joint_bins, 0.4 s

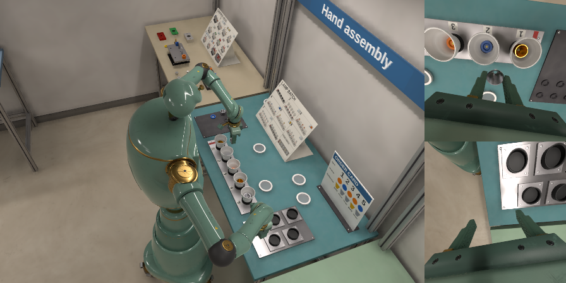R joints 81 77 -104 122 -130 84 -83, 330 -357 154, -1 0 -100, 96 30 -1, 85. L joints 83 58 -108 119 95 -83 91, 362 263 137, 1 0 -100, -4 100 0, 34. Torso joints 462. Base. Camera -2 -1026 1547, 13 67 -73, 99 -17 2

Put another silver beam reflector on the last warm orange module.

128 128 128 128 128 128 128 197 130 76 128 134 131 114 182 66 128 128 128 128
